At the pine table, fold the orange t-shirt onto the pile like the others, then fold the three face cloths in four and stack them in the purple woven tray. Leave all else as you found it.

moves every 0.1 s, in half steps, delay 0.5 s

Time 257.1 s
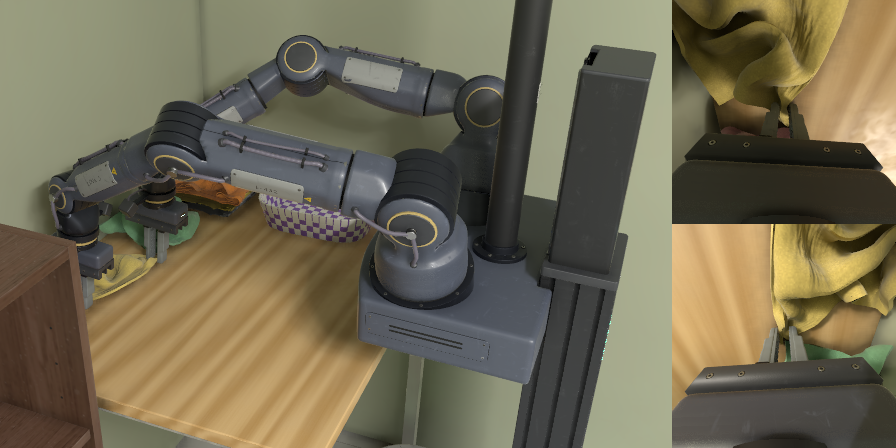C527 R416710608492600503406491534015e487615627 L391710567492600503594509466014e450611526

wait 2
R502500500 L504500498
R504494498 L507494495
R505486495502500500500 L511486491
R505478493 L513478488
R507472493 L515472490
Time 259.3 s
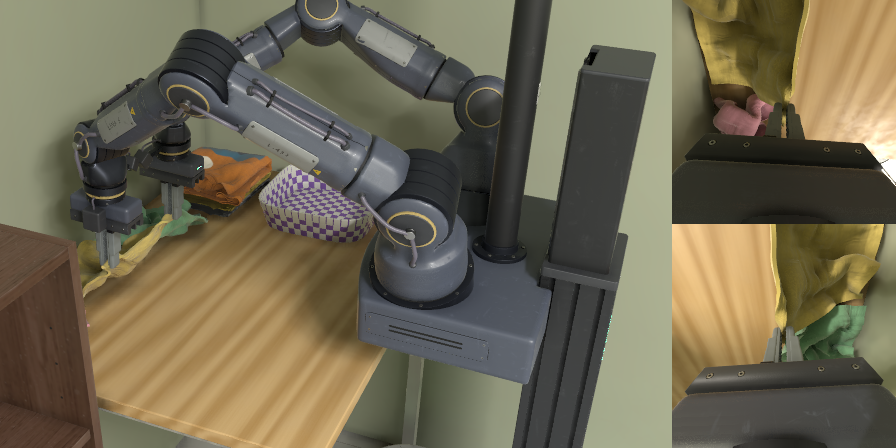C527 R426684606495600502406495533007e495591632 L408683560495600502594505467006e460582515

hold
R508508499 L510508497
R516518496500502500500 L518518496
R524532495 L525532493
R528542494498500500500 L531542492
R528546494 L531546492
R526546495 L529546492500502502500
R520544495 L523544493
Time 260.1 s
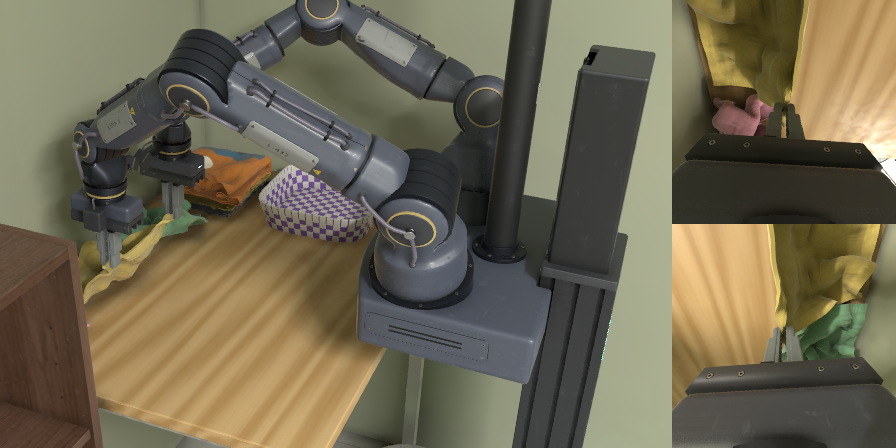C527 R427684606495600502406495533007e495591632 L409684560496600502594505467006e460582515

R516542496e490526503 L520542495
R512540496 L516540496
R510540499 L516540496
R510534499 L512532496
R510520499500502502503 L508522499
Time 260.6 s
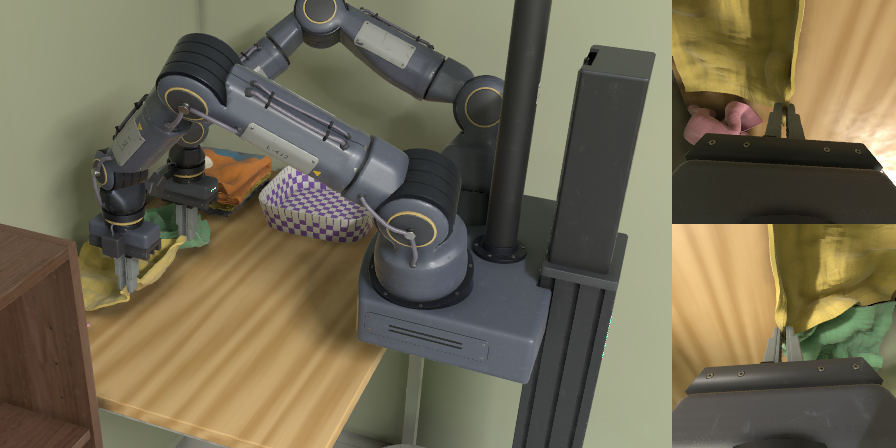C527 R433696604496600502406495534007e494593633 L416696558495600502594505466006e459584515

R510508497 L504508499
R510502499500500500510
R510500499
R508498499500500500515
R506496497
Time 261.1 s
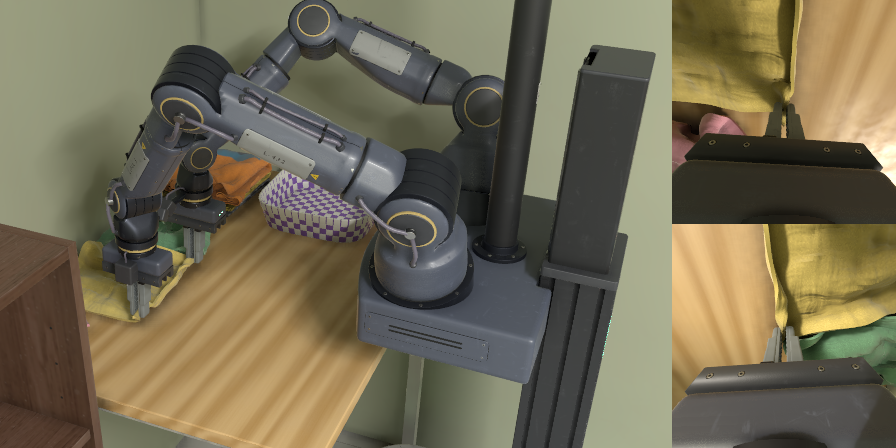C527 R436707603496600502406495534007e492599633 L420707556495600502594505466006e457588517

R506494497500500500505
R506486497500500502500 L502498500
R503476496501500504505 L504498498
R501468494502500504500 L503498494
R501470490502500504500 L501498492
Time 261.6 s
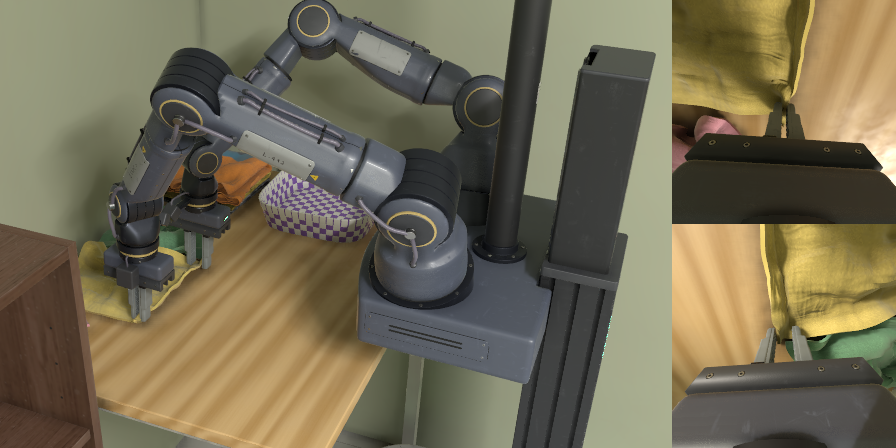C527 R438708603495600502406495534023e492598632 L420708556495600502594505466006e456589517

R500478486 L500498488
R500490482 L500498484
R499494476 L497498478
R501494474 L497498474
R501496474 L499498474
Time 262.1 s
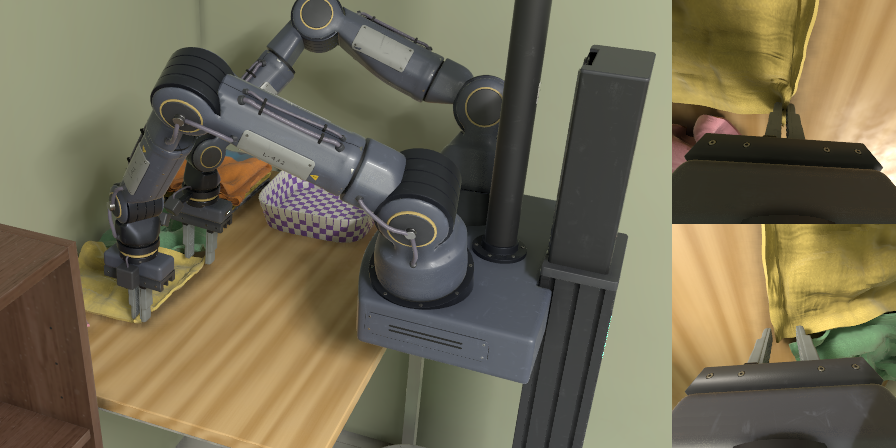C527 R439704602493600502406493534034e494594632 L420708556495600502594505466006e456589517

R501498474 L499498476
R499498480 L497498480
R500498488 L498498486
R501498494
hold
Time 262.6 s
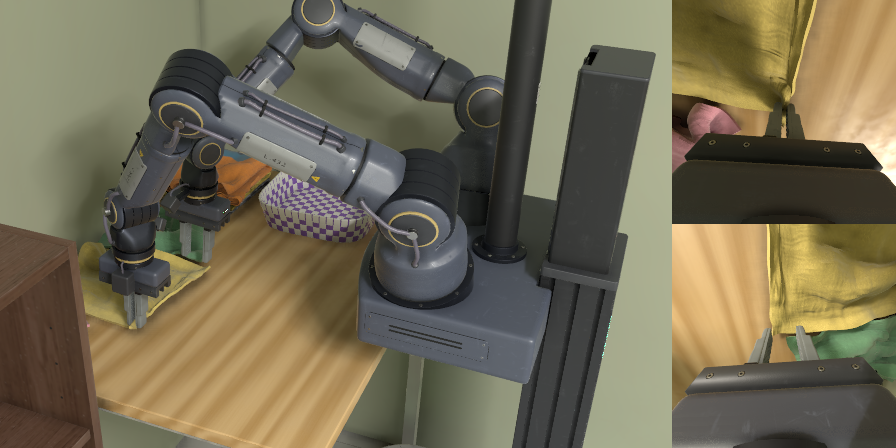C527 R438700596492600503406492534034e494592628 L419708550495600502594505466006e457588513

hold
hold
hold
R502498502
hold
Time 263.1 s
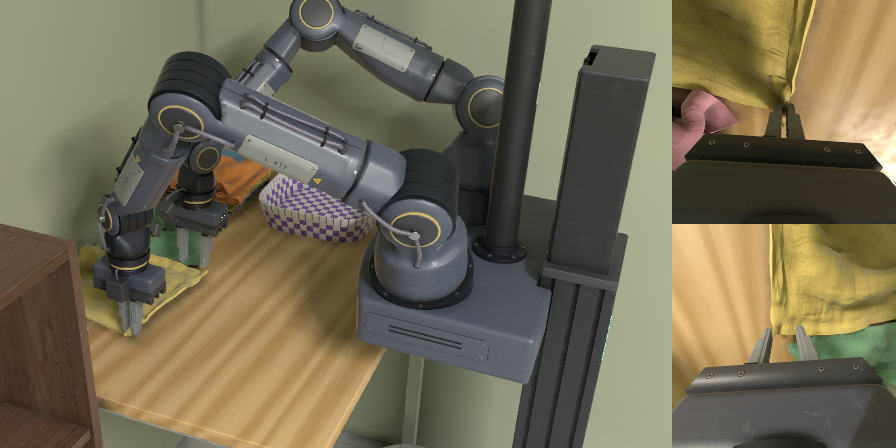C527 R438700591492600503406492534034e493593625 L418708546495600502594505466006e457588510

R502498504
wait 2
R502498500
R502500500
R504506498
R503516496
R503522494500498502500
R505524491
R505522493
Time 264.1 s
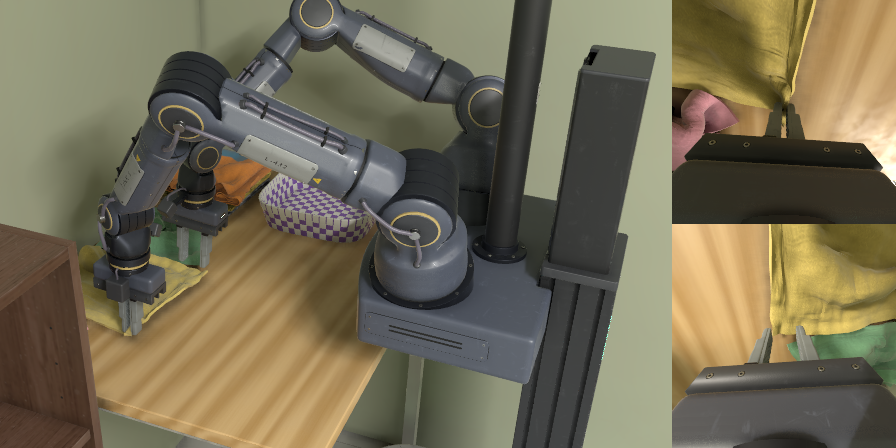C527 R438700592492600503406492534034e493592625 L418708546495600502594505466006e457588510

R503518496
R502510498
R502502500
hold
hold
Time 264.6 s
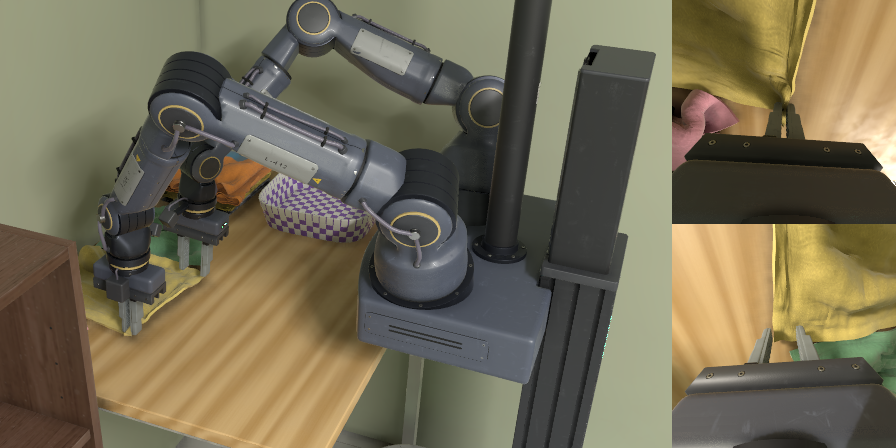C527 R438704590492600503406491534034e491595623 L418708546495600502594505466006e457588510

hold
R502504500
R502508500
R502508502
R502506502
R502506502
R502506500
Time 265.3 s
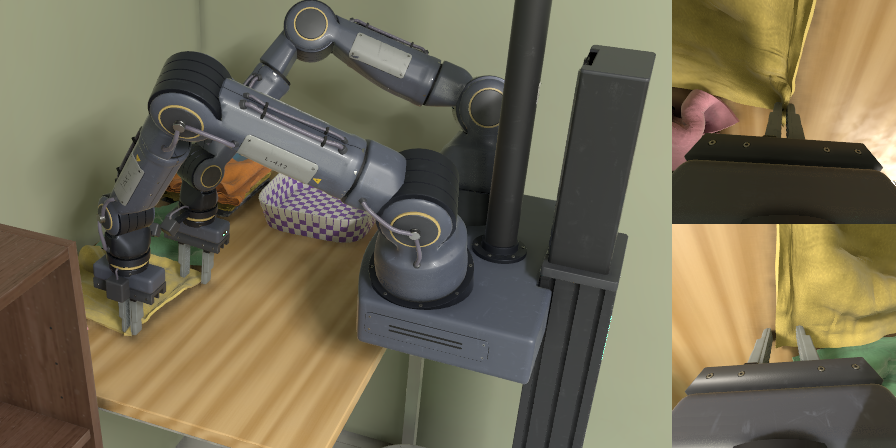C527 R438708589491600503406491534034e491597622 L418708546495600502594505466006e457588510

hold
hold
hold
R502504502500500500495
R500504502
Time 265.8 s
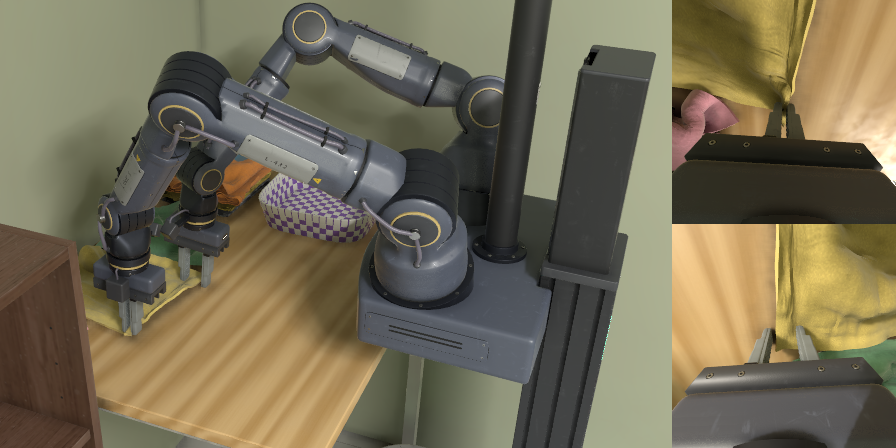C527 R438710589491600503406491534034e490598622 L418708546495600502594505466006e457588510

R498504502500500502490
R494504503
R497504504500500500494
R495504505
R497502504500500500496
R496504502
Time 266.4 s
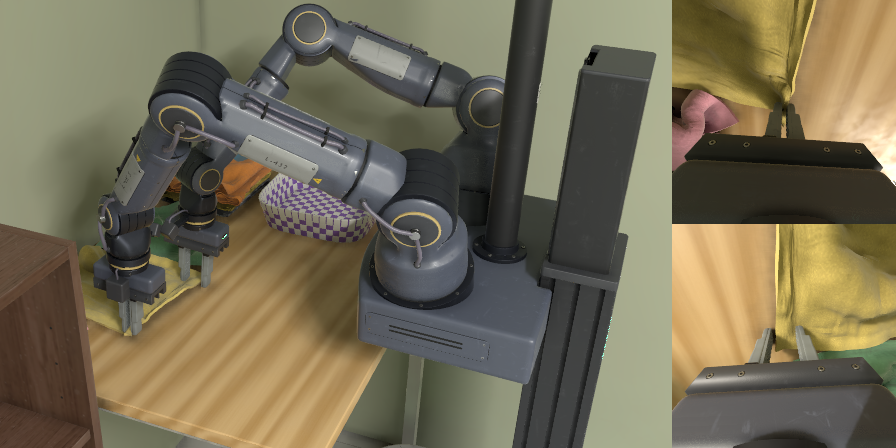C527 R438710589492600503406491534026e490598622 L418708546495600502594505466006e457588510

R496504502500500500493
R495504505500500500493
R497504504
hold
hold
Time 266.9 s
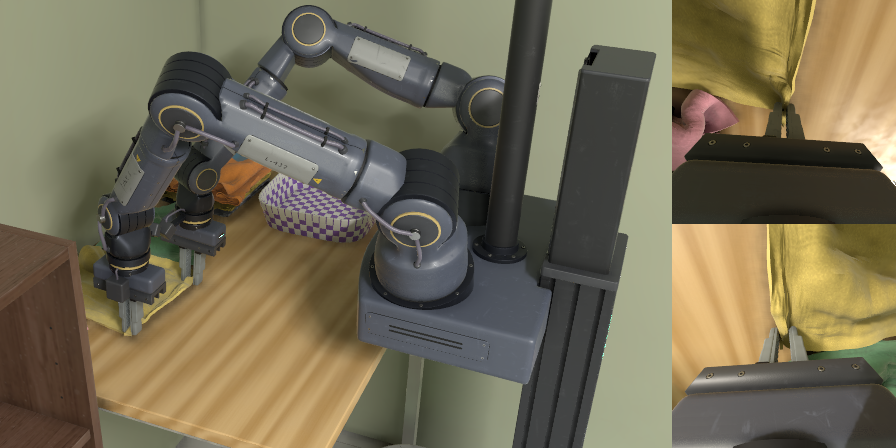C527 R436710590492600503406491534015e490599622 L418708546495600502594505466006e457588510

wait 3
R500494502 L500490500
R498482502 L500478500
R497462504500498498500 L498462502
R495444505 L494448503500498500500
R493432505498500496500 L492438503
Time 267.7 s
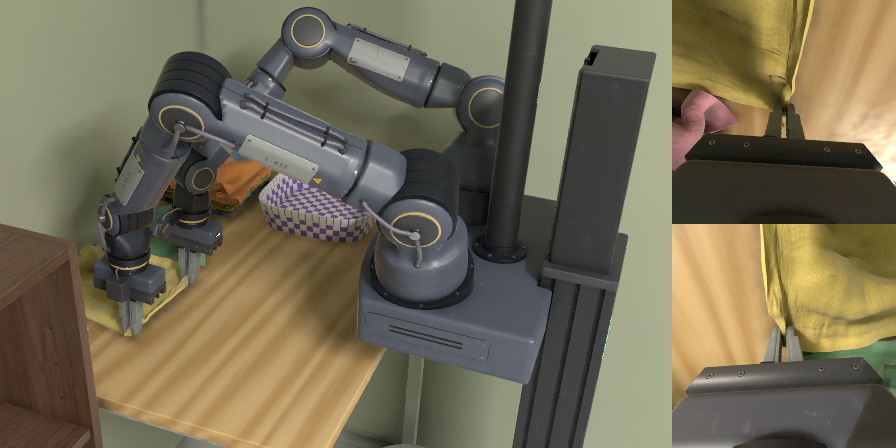C527 R435710590492600503406491534007e489600623 L418708546495600502594505466006e457588510

R493430505 L495434505
R493430507500500498500 L493434505
R495430505500500498500 L492434503
R495432505 L494434503
R495432505 L495434505
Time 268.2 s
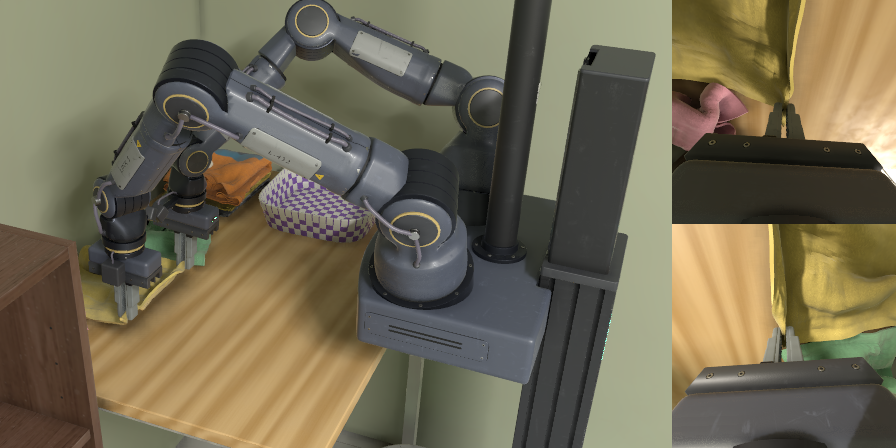C527 R434702591493600503406492533007e491596624 L417700546495600502594505466006e459584509

R495430507 L495430505
R495428507500500502500 L495428505500500502500
R495424505 L495426505
R497428504502500502500 L497428504
R497438506 L497436504500500502500
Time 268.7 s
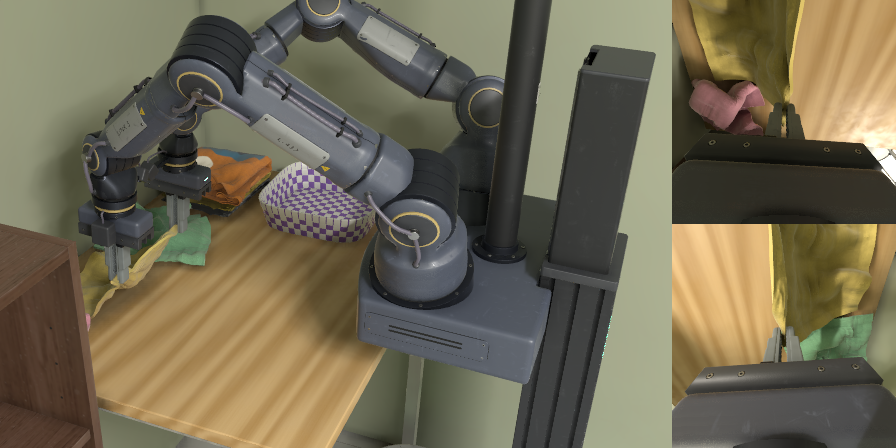C527 R431682592495600501406495533007e495588626 L415681547495600502594505467006e465575506

R497444504500500502500 L497444504
R499462504500500502500 L498460502500500502500
R500474502502500504500 L502474502501500504500
R514492496503500506500e509492507 L512490496503500506500
R527502492503500506500e514486512 L525502491503500506500
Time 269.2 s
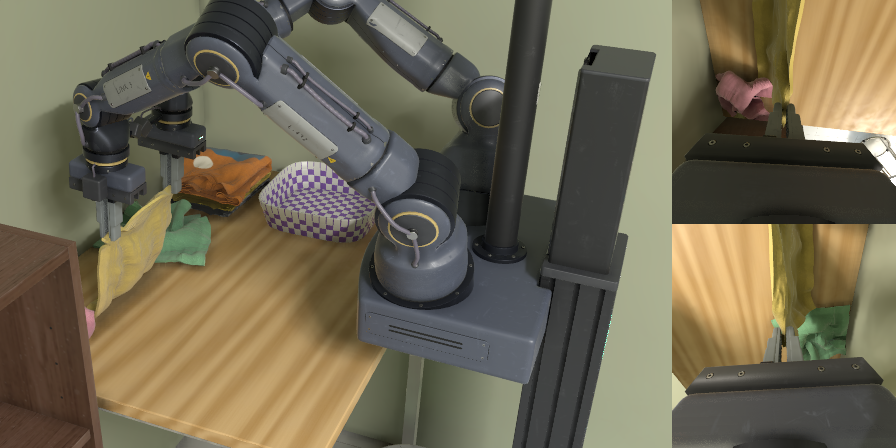C527 R429662594493600502406493533007e500580626 L413662548494600502594507467006e471568504

R537508489501500506500e519478508 L539508487503500506500
R545514486501500506500e521474505 L546514484501500506500
R548522484 L546520484501500504500
R546528484 L546528484
R548538484 L548538484e508498487
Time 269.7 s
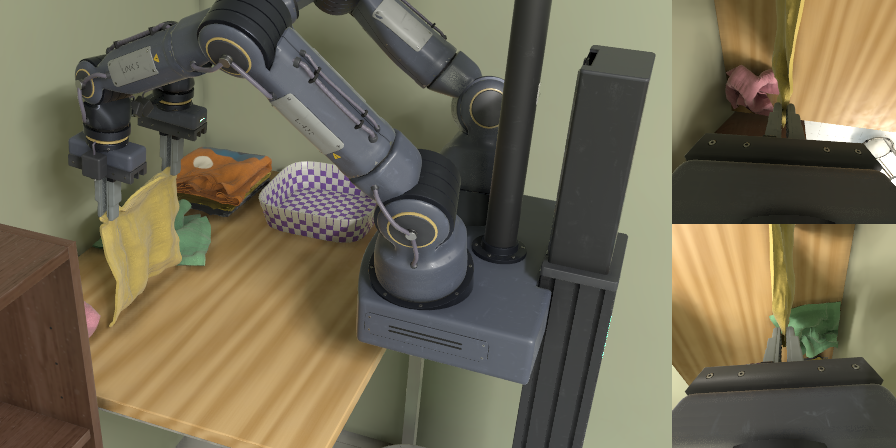C527 R430655594490599504406489533007e503576626 L414654548490599504594510467006e476564503

R548544484 L548546484
R550552483 L550552483
R548554484 L548554484
R546554484 L546552484
R546554484 L546552484
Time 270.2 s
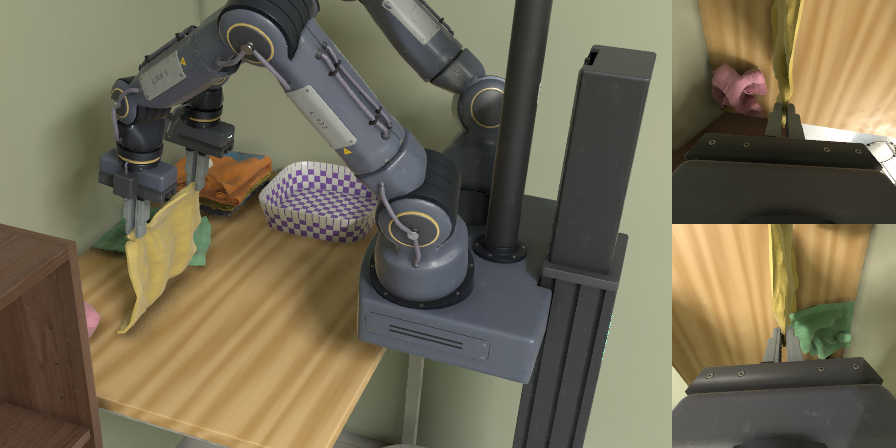C527 R442661590487599504407486533007e508570628 L426660544487599505593514467006e482559499

R542550484 L542550484
R543550486 L543550486500500498500
R541550487500500498500 L541550487
R539550487499500496500 L539550487498500498500
R539550489499500496500 L539550487498500496500
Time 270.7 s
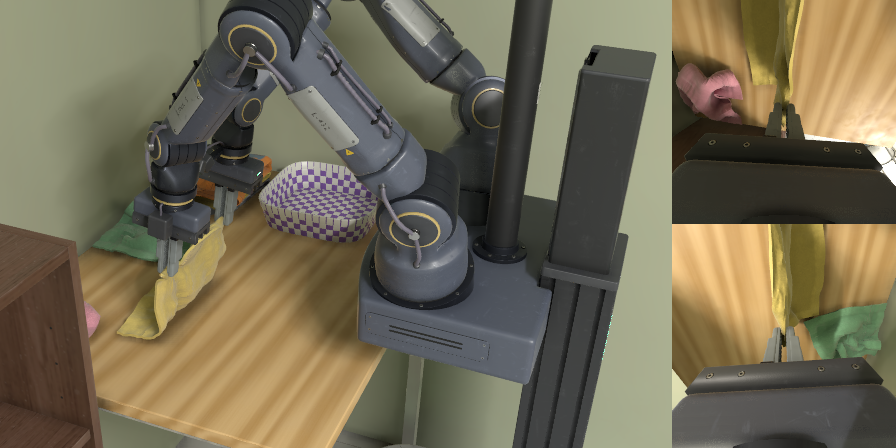C527 R455676585487599504407486533007e507569625 L438675539487599505593514467006e482559498

R535546489498500496500 L537546489498500496500
R533544490498500496500 L533542488498500496500
R531540490498500496500 L531538490499500496500
R531536490 L529536490499500496500
R529532490499500496500 L527534490498500496500
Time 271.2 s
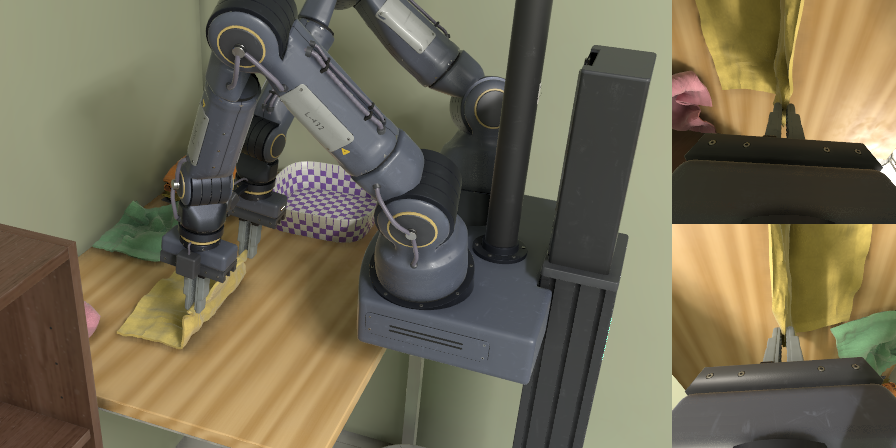C527 R464689581489599504406488533007e504572619 L448688536488599504593512467006e478562503

R525530493499500496500e487520490 L527530490498500496500
R523526493e487520492 L523526493
R520520495498500498500e491514493 L518520496500500498500
R514512496 L514512498
R506504497500500498500 L508506497
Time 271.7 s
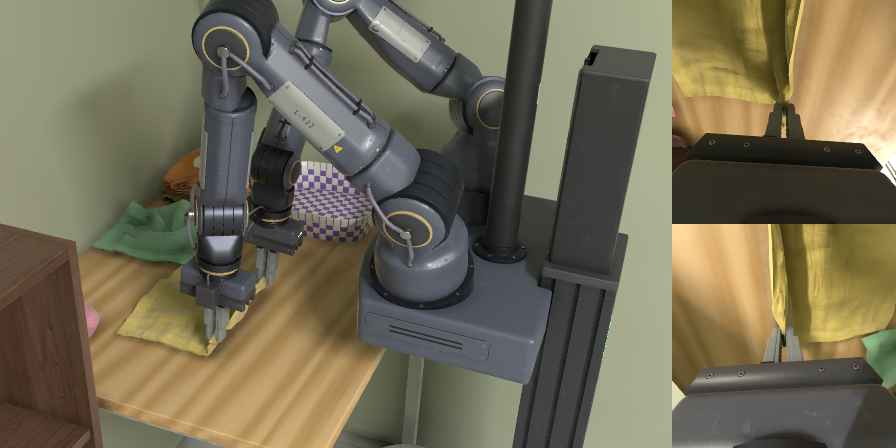C527 R474702578492600503406492533007e500577613 L457701533493600503594508466006e472566512

L504500499498500500500
R502500502
hold
R502498500
R498490502 L502494502
